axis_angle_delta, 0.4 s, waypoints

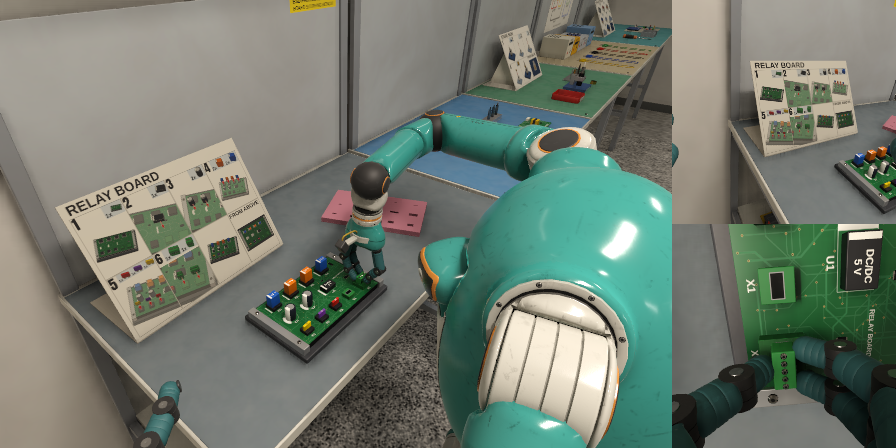R 351 -106 59, 4 0 -100, 97 -22 4, 10, tips 0 -14 146, 12 13 147, -12 14 147. L 349 479 326, 76 -64 -7, -64 -77 6, 126, tips 0 75 145, 12 -74 147, -12 -74 147. Base. Camera 61 555 664, 40 -74 -55, -88 -47 -1

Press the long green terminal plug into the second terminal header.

right position: 0.0 0.0 0.0; rotation: -0.62 0.77 -0.14 0.1; gripper: 1.4; thumb: 0.0 -0.2 -0.1; index: 0.0 0.3 -0.1; middle: 0.0 0.2 -0.1
left position: 0.0 0.0 0.0
base: 0.0 0.0 0.0
